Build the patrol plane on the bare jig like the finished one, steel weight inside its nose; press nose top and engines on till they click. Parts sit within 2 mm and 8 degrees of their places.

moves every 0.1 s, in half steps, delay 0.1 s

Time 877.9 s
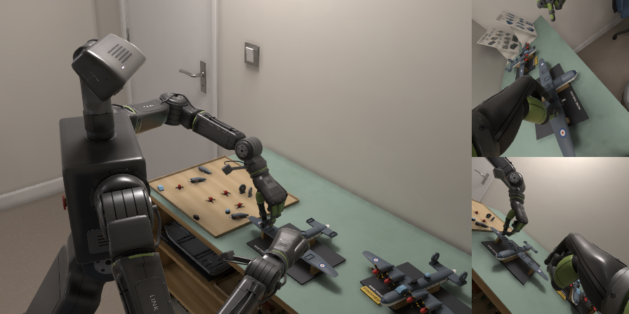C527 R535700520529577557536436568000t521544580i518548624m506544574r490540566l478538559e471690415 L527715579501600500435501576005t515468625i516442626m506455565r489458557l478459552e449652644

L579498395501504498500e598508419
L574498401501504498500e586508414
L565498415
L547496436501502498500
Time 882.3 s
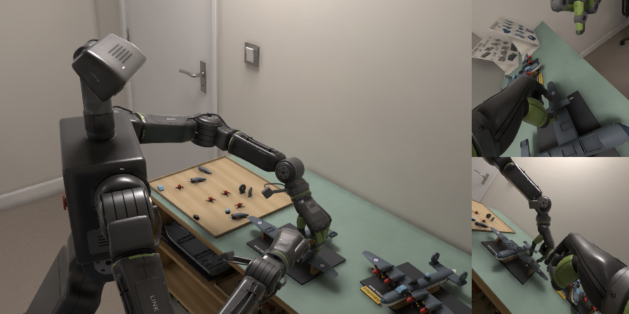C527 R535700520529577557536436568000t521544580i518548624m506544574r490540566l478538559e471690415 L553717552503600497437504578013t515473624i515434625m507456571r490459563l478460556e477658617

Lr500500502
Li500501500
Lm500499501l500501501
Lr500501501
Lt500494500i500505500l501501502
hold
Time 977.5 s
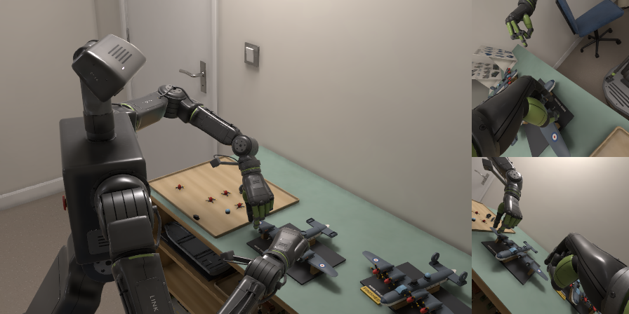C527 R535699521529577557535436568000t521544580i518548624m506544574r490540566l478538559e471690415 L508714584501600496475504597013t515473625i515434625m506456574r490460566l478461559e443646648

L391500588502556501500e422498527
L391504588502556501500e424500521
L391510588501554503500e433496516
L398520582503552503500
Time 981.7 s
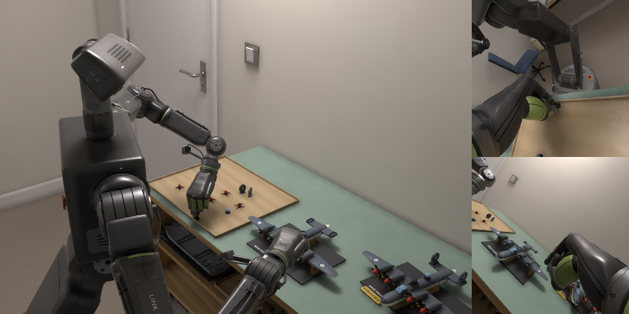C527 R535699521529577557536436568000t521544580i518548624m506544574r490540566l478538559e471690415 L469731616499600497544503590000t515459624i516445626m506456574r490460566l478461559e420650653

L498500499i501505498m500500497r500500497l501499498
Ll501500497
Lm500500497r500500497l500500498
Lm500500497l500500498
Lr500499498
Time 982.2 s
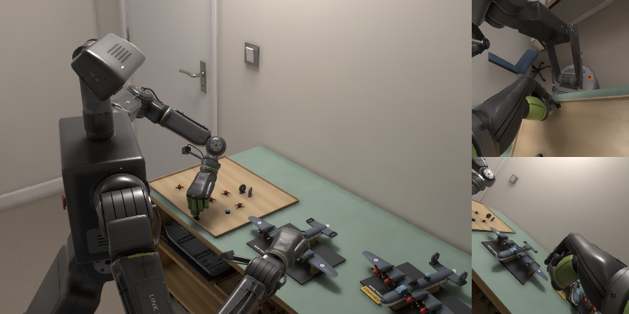C527 R535700521529577557536436568000t521544580i518548624m506544574r490540566l478538559e471690415 L469731616499600497544503590000t515458624i516446625m506456570r490460562l479461556e420650653

hold
L503498503
L506498506
L512500509
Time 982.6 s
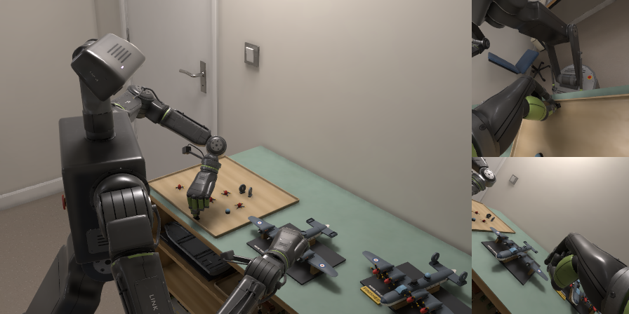C527 R535699521529577557536436568000t521544580i518548624m506544574r490540566l478538559e471690415 L470731616498600497544503590000t515458624i516446625m506456569r491459561l479460555e420650653

L515500512
L513498511
L510498508
hold
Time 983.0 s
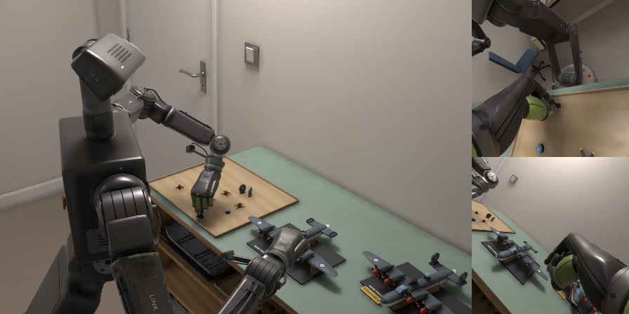C527 R535700521529577557536436568000t521544580i518548624m506544574r490540566l478538559e471690415 L473731619498600497544503590000t515458624i516446625m506456569r491459561l479460555e423650653

L502500501
hold
hold
hold
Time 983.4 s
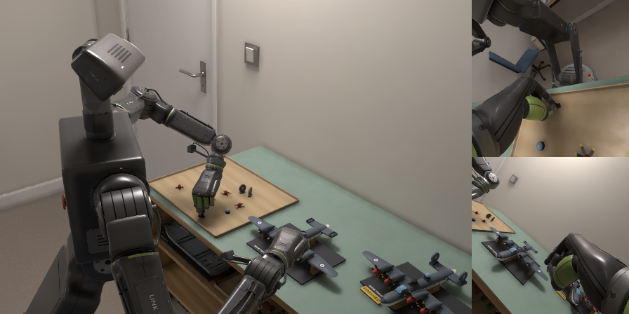C527 R535699521529577557536436568000t521544580i518548624m506544574r490540566l478538559e471690415 L474731619499600497544503590000t515458624i516446625m506456569r491459561l479460555e423650653

Lt501500500i500500499m500500501r499500501l500500501
Lt500509501i499493500m500501503r499500502l500500502
Lt500514500i499489500m500500505r500502503
Lt500515500i499489500m500501504r500501503l500500502
Lt500509500i499493500m500500502r500500502l500500502
Lt500503500m500500501r500500502
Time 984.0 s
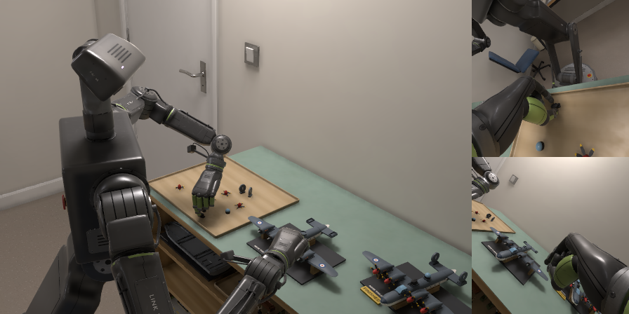C527 R535700521529577557536436568000t521544580i518548624m506544574r490540566l478538559e471690415 L474731619499600497544503590010t515471624i516436625m506457574r490460564l478460558e423650653

Lr500500501
Lr500500501
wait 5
L498500499500510500500e513496498
L498504499500518500500
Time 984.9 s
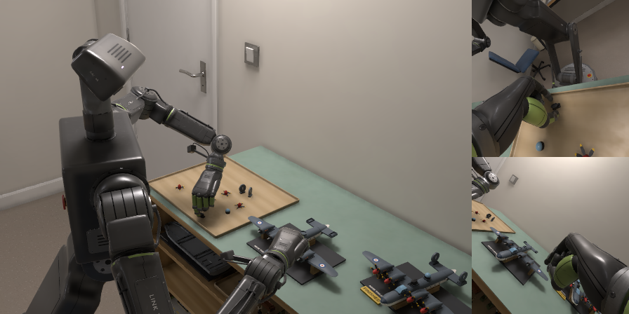C527 R535699521529577557536436568000t521544580i518548624m506544574r490540566l478538559e471690415 L473731619499600497544503590013t515473624i515434625m507457574r490460566l478460559e424650653

L499506497500514500500
L499506497
hold
hold
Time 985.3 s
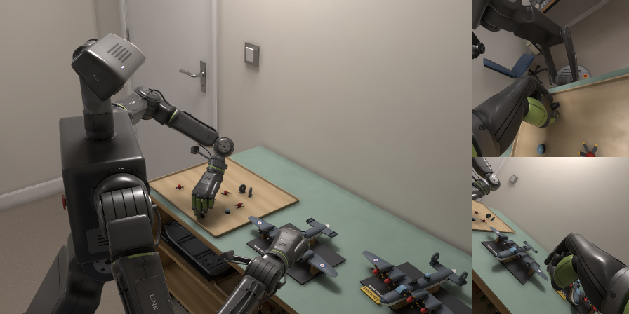C527 R535700521529577557536436568000t521544580i518548624m506544574r490540566l478538559e471690415 L474732619498600497552503586013t515473624i515434625m507457574r490460566l478460559e426650652

hold
Lt500496500i500504500
hold
Lt500496500i500504500
Lt500496500i500504500
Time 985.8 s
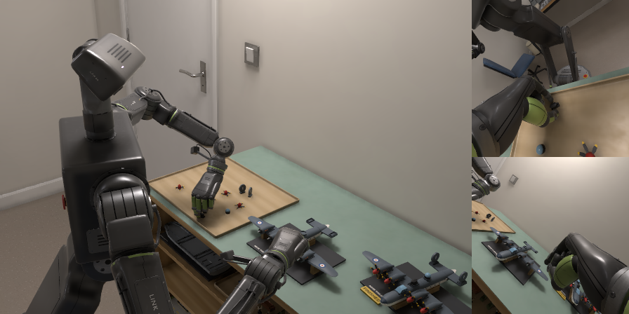C527 R535700521529577557536436568000t521544580i518548624m506544574r490540566l478538559e471690415 L474732619498600497551503586008t515469624i515437625m507457574r490460566l478460559e426651652

Li501504500
Lt500497500i501504500
Lt500496500i501504500
Li500504500
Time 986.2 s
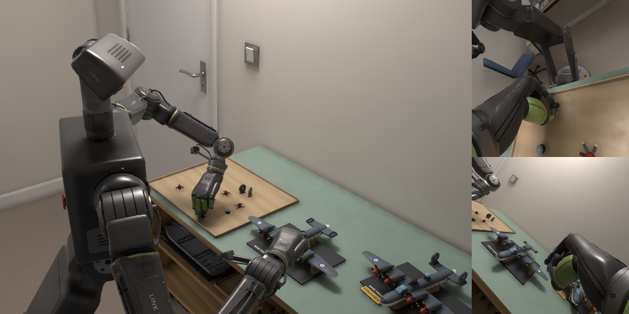C527 R535699521529577557536436568000t521544580i518548624m506544574r490540566l478538559e471690415 L474732619498600497551503586002t515466624i516441625m507457574r490460566l478460559e426650652

Lt499500500i500501500
Lt500497499i500504499m500500499r500500499
Lt501492497i501508497m500500497r500500497l501500498
Lt502489496i502510496
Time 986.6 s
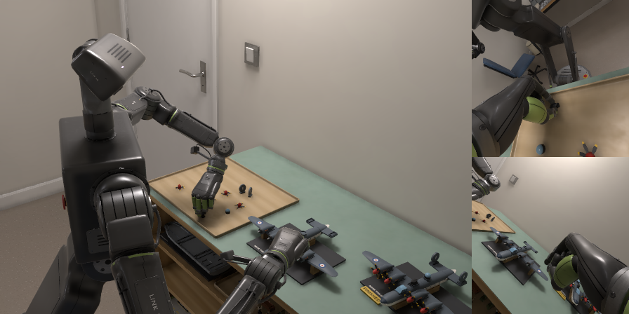C527 R535699521529577557536436568000t521544580i518548624m506544574r490540566l478538559e471690415 L474732619498600497551503586001t515465624i516443626m507457574r490460566l478460559e426650652

Lm500500497r500500497l501500497
Lt501489497i502510497m500500497r500500497
Lm500500497r500500497l500500498
Li501511496m500500497r500500497l500500498
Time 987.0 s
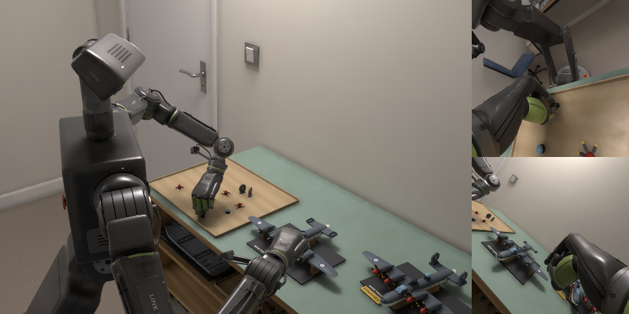C527 R535699521529577557536436568000t521544580i518548624m506544574r490540566l478538559e471690415 L474732619498600497551503586000t515463624i517443625m507456570r490460562l479460556e426650652

Lm500500497r500500497l500499498
L498494499
L498488499m500500497r500499498l500499498
L501474498
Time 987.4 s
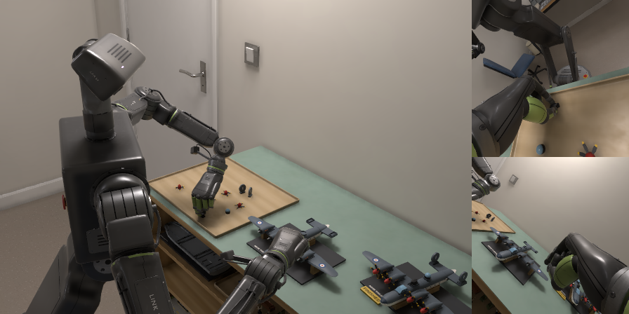C527 R535699521529577557536436568000t521544580i518548624m506544574r490540566l478538559e471690415 L473732619498600497552503586000t515464624i516444625m507456567r490460559l479460554e426650652

L504456495500498500500
L516442485500492500500m500499498r500499499l500499498
L533436474500482500500
L556440458500470500500
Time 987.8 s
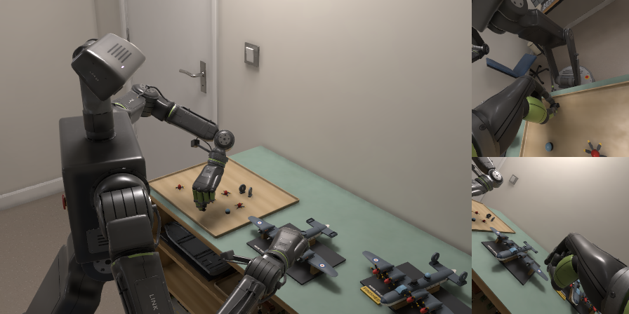C527 R535699521529577557536436568000t521544580i518548624m506544574r490540566l478538559e471690415 L475724618498600497549503587000t515464624i516444625m507456564r490459557l478459552e425648653

L576454443500458500500r499499499e536488494
L590472433500450500500e548492490
L598486429498446499500e554500486
L601494426498446499500e556506482
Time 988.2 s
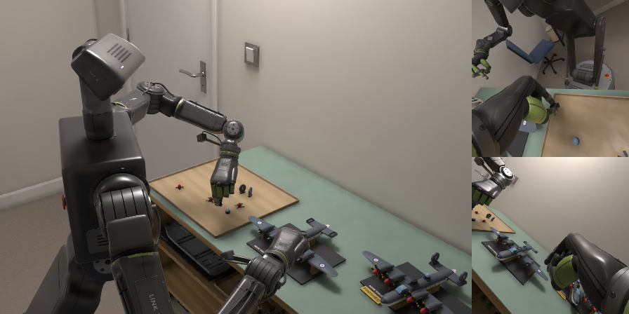C527 R535700521529577557536436568000t521544580i518548624m506544574r490540566l478538559e471690415 L490714607499600497523503597000t515464624i516444625m507455563r490458556l478458551e432646652

L602498424499444497500e561504478
L602500424501444496500
L602498424501444496500
L600498424499444497500
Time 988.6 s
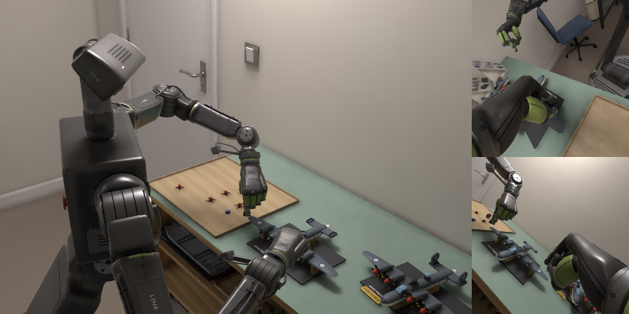C527 R535700521529577557536436568000t521544580i518548624m506544574r490540566l478538559e471690415 L515714589500600496477504597000t515464624i516444625m507455563r490458556l478458551e449646645

L599500427499446497500e573480456
L590498435499452496500
L573498446501460496500
L552498462501470496500
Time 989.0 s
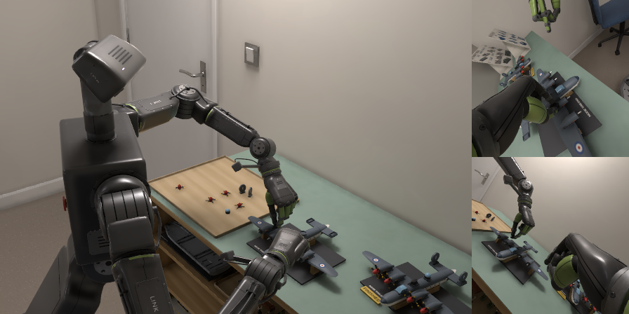C527 R535700520529577557536436568000t521544580i518548624m506544574r490540566l478538559e471691415 L535714573502600496443505582000t515464624i516444625m507455563r490458556l478458551e464642635

L531500479501482496500
L512504491499490497500
L503510499
L497514501
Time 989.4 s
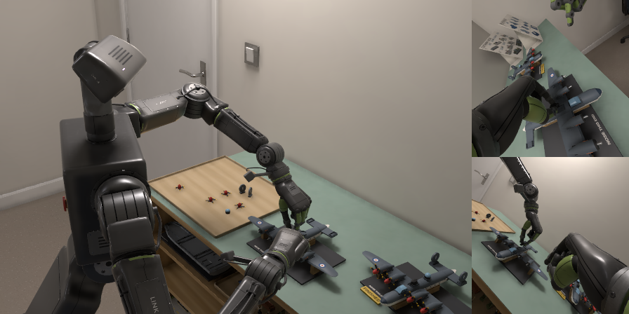C527 R535699520529577557536436568000t521544580i518548624m506544574r490540566l478538559e471691415 L541715569504600496434505575000t515464624i516444625m507455563r490458556l478458551e468641632

L497510501
L498506499
hold
hold
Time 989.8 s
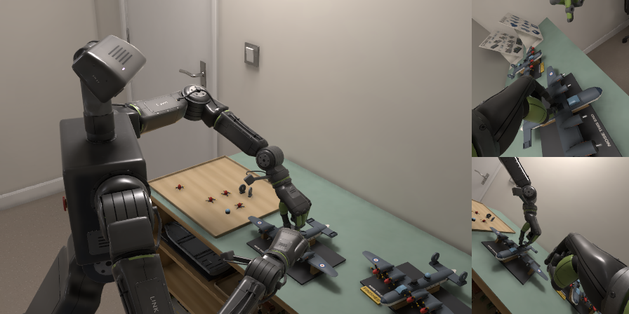C527 R535700520529577557536436568000t521544580i518548624m506544574r490540566l478538559e471691415 L541717569504600496434505575000t515464624i516444625m507455563r490458556l478458551e468642631

hold
hold
hold
L495498502
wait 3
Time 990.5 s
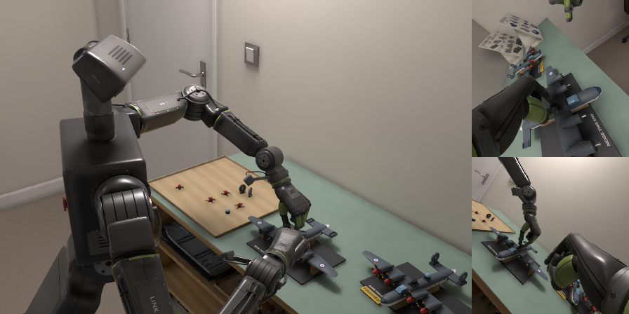C527 R535700520529577557536436568000t521544580i518548624m506544574r490540566l478538559e471691415 L541717569504600496434505575000t515464624i516444625m507455563r490458556l478458551e468642632

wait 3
L497498501501500503500
L498500499
L498500499499502502500
L498502499499502502500
L497504501499500502500
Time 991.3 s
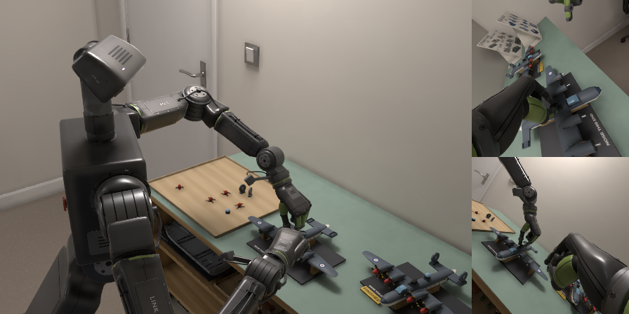C527 R535700520529577557536436568000t521544580i518548624m506544574r490540566l478538559e471691415 L541717569502600496434504575000t515464624i516444625m507455563r490458556l478458551e468643631

L497506501
L497506501
L497504501
hold
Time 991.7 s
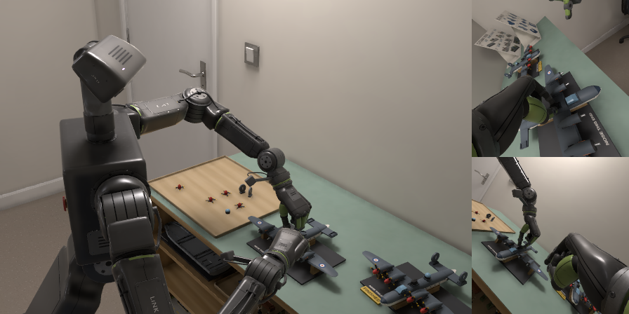C527 R535700520529577557536436568000t521544580i518548624m506544574r490540566l478538559e471691415 L541719569501600496434504575000t515464624i516444625m507455563r490458556l478458551e468644631

L497500501
hold
hold
hold
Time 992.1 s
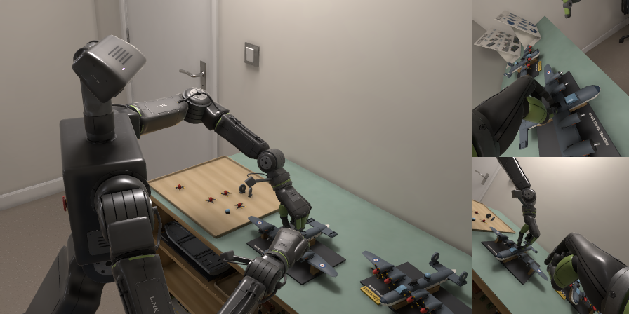C527 R535700520529577557536436568000t521544580i518548624m506544574r490540566l478538559e471691415 L541719569501600496434504575000t515464624i516444625m507455563r490458556l478458551e468644631

Lt501494498i501505498
Lt501500500i500501500
Lt500502500i500498500
Lt500504500i500496500
Lt500509500i499490500m500500502r500501502l500501501
Lt500509500i499490500m500500504r501503503l501502505
Lt500506500i499494500m500501504r500501506l500501504
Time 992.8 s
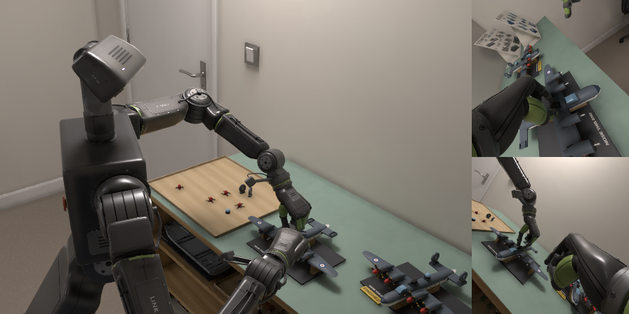C527 R535700520529577557536436568000t521544580i518548624m506544574r490540566l478538559e471691415 L541719569501600496434504575010t515471624i516436625m507455564r490459557l478459551e468644631

Lt500502500m500501507r500500504l501502504
Lr500500503l500501504
Lm499499504r500500502l501501504
Lm499500502r500500502
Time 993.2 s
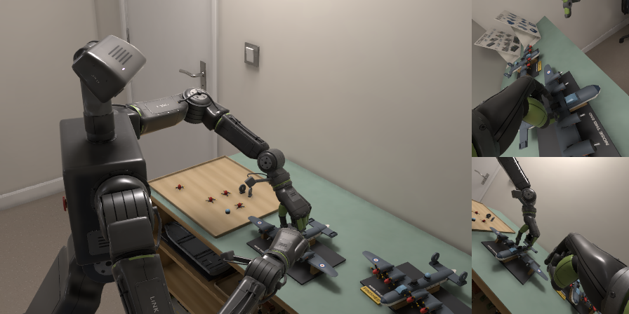C527 R535700520529577557536436568000t521544580i518548624m506544574r490540566l478538559e471691415 L541719569501600496434504575015t515474624i515433625m507457571r490460562l478461556e468644631

Lm500500502r500500502
L498494499m500500502r500500502l500500501
L498488499r500500502
L495480502m500500501
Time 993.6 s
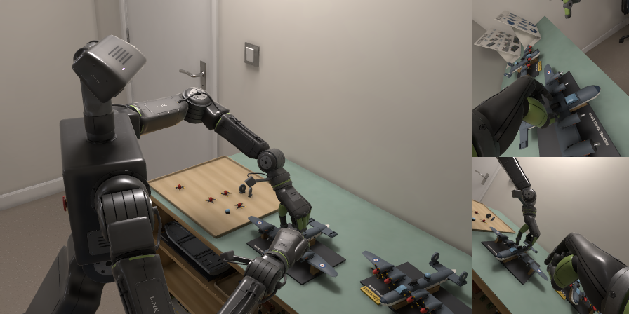C527 R535700520529577557536436568000t521544580i518548624m506544574r490540566l478538559e471691415 L541719569501600496434504575015t515474624i515433625m506456574r490460565l479461559e468644631

L491474507
L483474517e486480514
L471482534
L454492556502500501500
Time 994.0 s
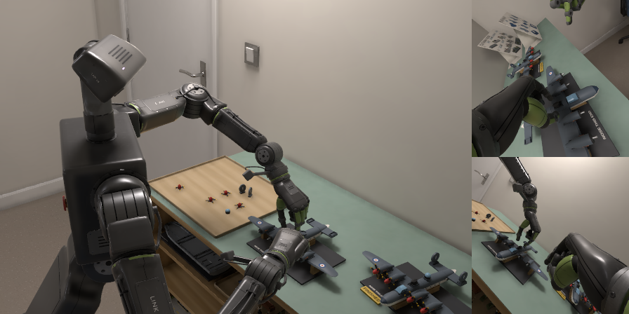C527 R535699520529577557536436568000t521544580i518548624m506544574r490540566l478538559e471690415 L539714572502600496434504575015t515474624i515433625m506456574r490460566l479461560e466641633

L437498573
L426496586502502501500e418500555
L420498590e411498553
L420498592501502503500
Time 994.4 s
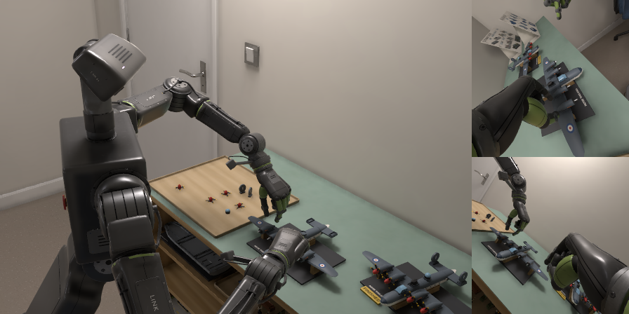C527 R535699520529577557535436568000t521544580i518548624m506544574r490540566l478538559e471690415 L524714591502600498435503576015t515474624i515433625m506456574r490460566l479461560e447639646

L420500592
L420504590501502503500
L420512590
L426524586502502501500
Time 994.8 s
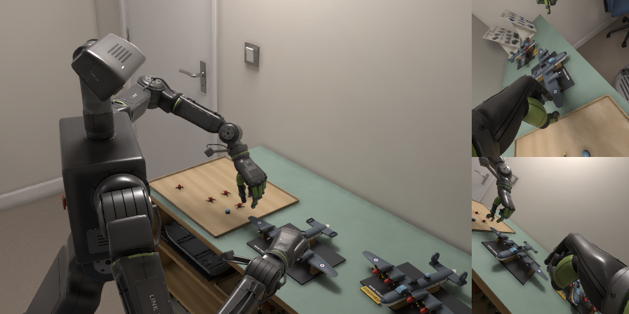C527 R535699521529577557536436568000t521544580i518548624m506544574r490540566l478538559e471690415 L507715611501600499436501576015t515474624i515433625m506456574r490460566l479461560e426642653

L434536576502502501500e440504508
L449540558e461504503
L466540541
L479534522
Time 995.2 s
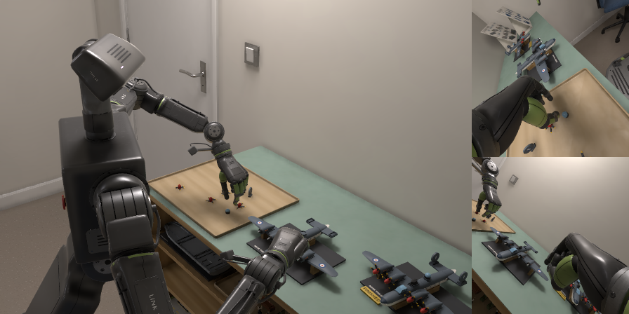C527 R535699521529577557536436568000t521544580i518548624m506544574r490540566l478538559e471690415 L496723624500600499436501577015t515474624i515433625m506456574r490460566l479461560e415644654

L491520507502500501500
L497508501
hold
hold
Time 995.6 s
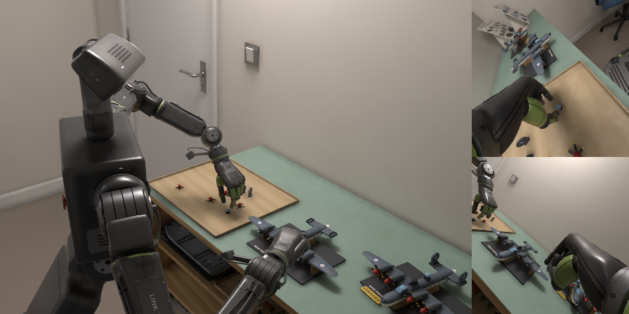C527 R535699521529577557536436568000t521544580i518548624m506544574r490540566l478538559e471690415 L495727625500600500436500577015t515474624i515433625m506456574r490460566l479461560e415645654

L499498497
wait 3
L499498496
hold
hold
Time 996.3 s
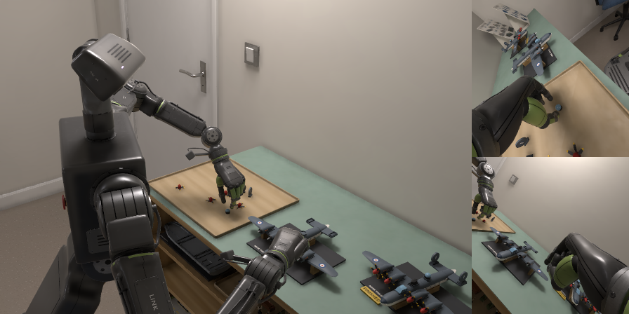C527 R535699521529577557536436568000t521544580i518548624m506544574r490540566l478538559e471690415 L495727625500600500436500577015t515474624i515433625m506456574r490460566l479461560e415645654

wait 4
L498500499
L498504499500502500500
L498510499
L498516499
L496518499
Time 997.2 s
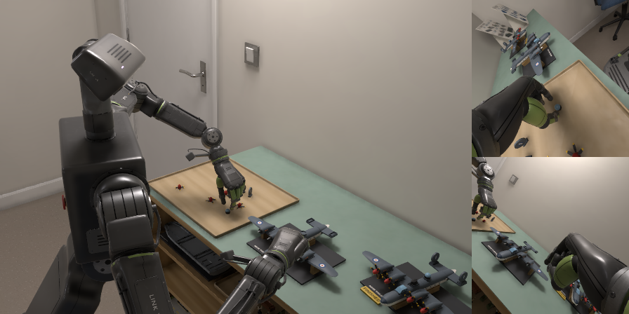C527 R535699521529577557536436568000t521544580i518548624m506544574r490540566l478538559e471690415 L495729625500600500437500577015t515474624i515433625m506456574r490460566l479461560e416646654

L497518497
L499512497
L498506499
L498502499
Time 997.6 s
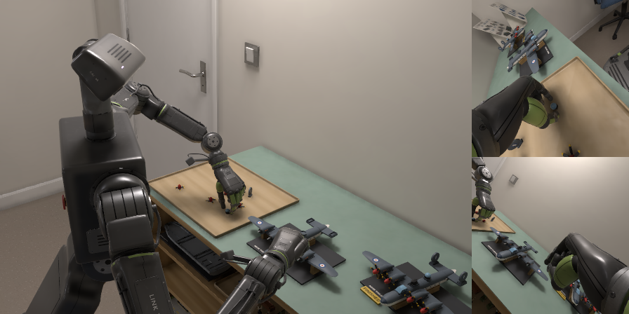C527 R535699521529577557536436568000t521544580i518548624m506544574r490540566l478538559e471690415 L495732625500600500437500577015t515474624i515433625m506456574r490460566l479461560e417647654

hold
hold
hold
Lt500495500i500504500
hold
